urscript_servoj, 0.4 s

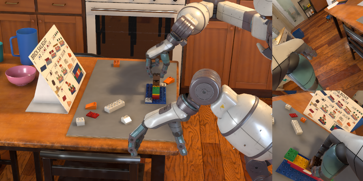R joints 123 62 -85 134 55 -81 74, 640 -185 113, 0 1 -100, 100 0 0, 14, tips 21 33 153, 24 79 155, 9 55 79. L joints 44 71 25 110 73 -91 11, 621 594 229, 0 0 -100, -100 0 0, 119, tips 21 13 152, 30 -130 154, 6 -130 154. Torso joints 281. Base. Camera 632 1672 969, 5 -89 -45, -100 -6 1
servoj([2.1463, 1.0819, -1.4883, 2.3391, 0.9646, -1.4094, 1.2959]) # right
rq_move(225) # right
set_thumb([0.021, 0.033, 0.153]) # right
set_index([0.024, 0.079, 0.155]) # right
set_middle([0.009, 0.055, 0.079]) # right
servoj([0.7670, 1.2393, 0.4345, 1.9236, 1.2666, -1.5800, 0.1997]) # left
rq_move(0) # left
set_thumb([0.021, 0.013, 0.152]) # left
set_index([0.030, -0.130, 0.154]) # left
set_middle([0.006, -0.130, 0.154]) # left
set_torso([0.281])
set_base([0.000, 0.000, 0.0000])

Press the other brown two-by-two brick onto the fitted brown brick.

servoj([2.1423, 1.0643, -1.4940, 2.3338, 0.9573, -1.4486, 1.3325]) # right
rq_move(254) # right
set_thumb([0.024, 0.053, 0.148]) # right
set_index([0.027, 0.061, 0.149]) # right
